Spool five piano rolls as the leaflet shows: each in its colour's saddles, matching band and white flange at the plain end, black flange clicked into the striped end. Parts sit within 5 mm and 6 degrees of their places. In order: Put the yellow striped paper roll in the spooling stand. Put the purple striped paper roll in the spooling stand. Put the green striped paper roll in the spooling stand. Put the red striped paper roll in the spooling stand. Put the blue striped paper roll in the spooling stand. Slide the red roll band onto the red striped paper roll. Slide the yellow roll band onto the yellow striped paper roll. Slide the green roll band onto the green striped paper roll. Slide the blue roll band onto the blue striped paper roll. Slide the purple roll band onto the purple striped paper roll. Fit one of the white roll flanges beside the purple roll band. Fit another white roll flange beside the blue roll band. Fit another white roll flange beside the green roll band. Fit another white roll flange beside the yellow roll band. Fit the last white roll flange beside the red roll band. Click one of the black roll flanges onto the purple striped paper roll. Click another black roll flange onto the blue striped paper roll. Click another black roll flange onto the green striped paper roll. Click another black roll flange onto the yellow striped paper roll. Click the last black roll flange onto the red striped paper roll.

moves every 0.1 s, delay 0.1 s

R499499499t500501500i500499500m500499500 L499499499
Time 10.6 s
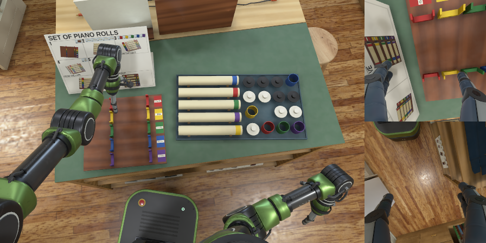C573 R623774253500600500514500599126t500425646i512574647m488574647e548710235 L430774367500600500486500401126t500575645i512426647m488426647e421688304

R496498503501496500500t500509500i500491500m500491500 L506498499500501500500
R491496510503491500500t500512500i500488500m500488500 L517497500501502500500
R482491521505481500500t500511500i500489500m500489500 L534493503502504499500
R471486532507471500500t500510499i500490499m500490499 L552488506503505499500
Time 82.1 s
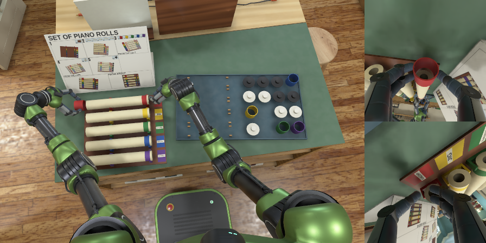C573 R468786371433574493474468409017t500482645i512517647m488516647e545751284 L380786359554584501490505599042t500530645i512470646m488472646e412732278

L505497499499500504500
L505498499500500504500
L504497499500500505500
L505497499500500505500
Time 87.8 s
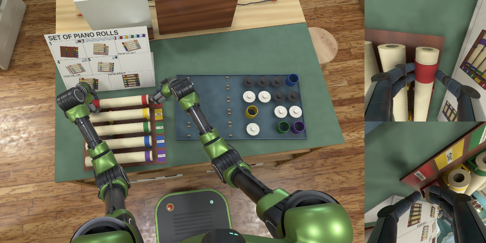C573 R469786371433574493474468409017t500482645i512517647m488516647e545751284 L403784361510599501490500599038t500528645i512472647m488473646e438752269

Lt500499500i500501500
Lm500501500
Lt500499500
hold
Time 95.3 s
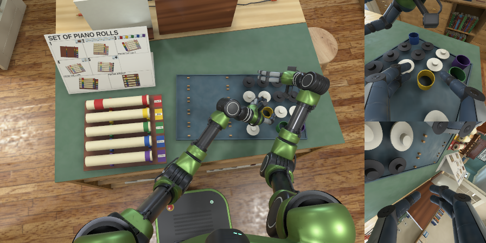C573 R589759385420545538441433455017t500482645i512517647m488516647e591754283 L595773351570556545554501416056t500537645i512464646m488464647e495749270

R513494494501505502500
hold
hold
hold
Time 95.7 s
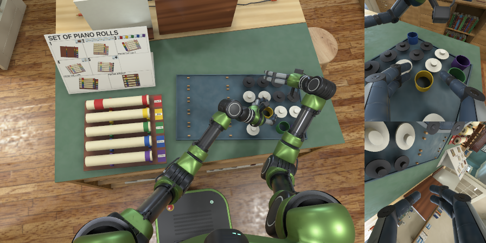C573 R594757384421543544440433457017t500482645i512517647m488516647e592755280 L596774350570556545554500416056t500537645i512464646m488464647e496748270

hold
R499499499
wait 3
L500510499500499500500
L500522499
L500532498
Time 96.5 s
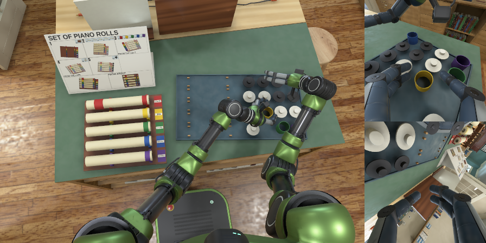C573 R594757384421543544440432457017t500482645i512517647m488516647e592755280 L596774350569556545555500416056t500537645i512464646m488464647e496748270

L500535499
L499532498
L499525499t500496500i500504500m500504500
L499515498t500488500i500512500m500512500
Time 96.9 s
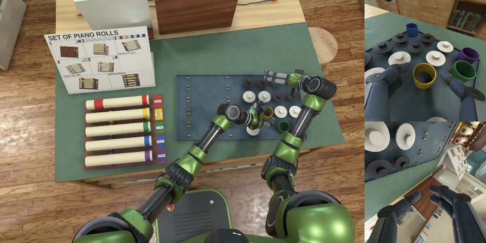C573 R594757384421543544440432457017t500482645i512517647m488516647e592755280 L596785350569556546555500417056t500537645i512464646m488464647e496748270

L499507499
Lt500488500i500512500m500512500
Lt500498499i500502499m500500499
Lt500494498i500504499m500503499
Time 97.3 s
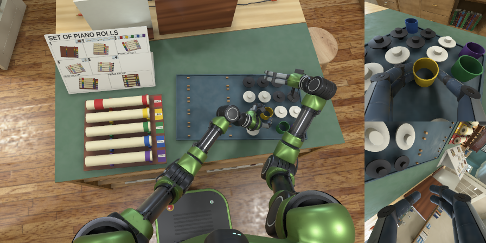C573 R594757384421543544440432457017t500482645i512517647m488516647e592755280 L596789350569556546555500417043t500531646i512470647m488471647e496748270

Lt500489497i500508498m500506498
Lt500489497m500507498
L498499499t500488497i500510498m500508498
L498489499
L498476499499500500500
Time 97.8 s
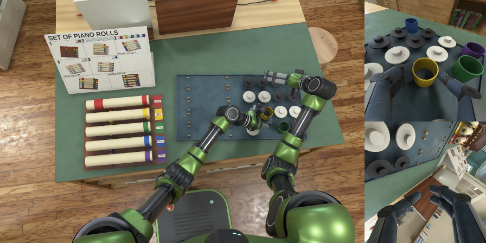C573 R594757384421543544440432457017t500482645i512517647m488516647e592755280 L596789350569556546555500417042t500530645i512470647m488471646e496748270

L496455501498499500500
L489441505495497501500
L469444514488491502500
L448456523480485503500
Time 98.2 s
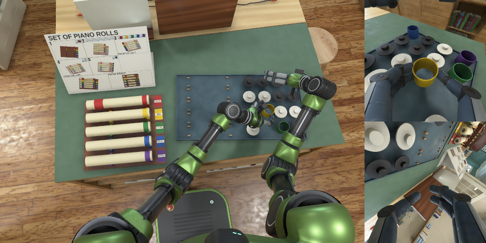C573 R594757384421543544440432457017t500482645i512517647m488516647e592755280 L595778351569557545556498417042t500530645i512470647m488471646e496749270

L430472527473480503500
L421483526469477504500
L416491521466476505500
L414496516465475505500
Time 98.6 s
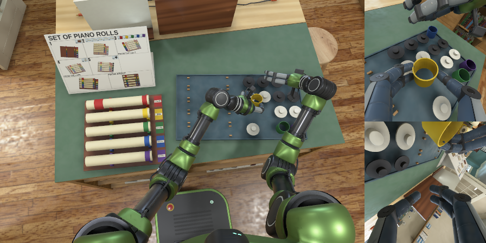C573 R594757384421543544440432457017t500482645i512517647m488516647e592755280 L576767359558570541571481432042t500529645i512470647m488471646e490749274

L412499510464475506500
L411501506463474506500
L411501502463474505500
R497499499 L410500500463473504500
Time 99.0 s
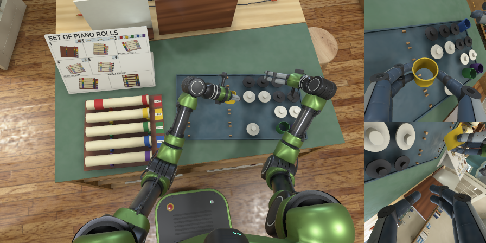C573 R594757384421543544440432457017t500482645i512517647m488516647e592755280 L549767363544586524587465464042t500529645i512470647m488471646e481749277

R488501500499498499500 L410499499464473503500
R476503500498496498500 L410497499466472503500
R456507500497492497500 L410495499468472502500
R438509499497489496500 L410493500471472501500
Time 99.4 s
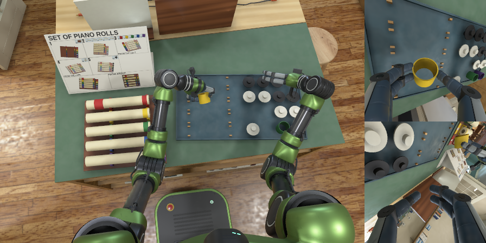C573 R590758384420544541440433457017t500482645i512517647m488516647e590755281 L517767363537593497592463512042t500529645i512470647m488471646e468749281

R425511498496487495500 L410492501475472500500
R418511496496486495500 L410491502478473499500
R415511493497486494500 L410491503481473499500
R414511490498486494500 L410491502484473499500
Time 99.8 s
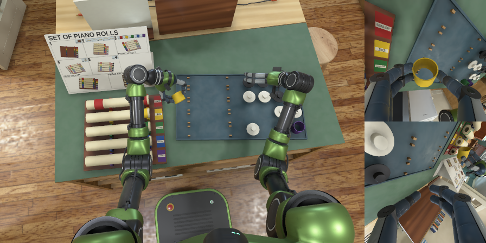C573 R570762384418549530443433452017t500482645i512517647m488516647e584756282 L492765363540590485584470544042t500529645i512470647m488471646e459748282

R414511487498486494500 L410492501486474499500
R414510485499486493500 L409493500488474499500
R414509482500487493500 L409495497490474499500
R414508480501487492500 L410497495491475499500
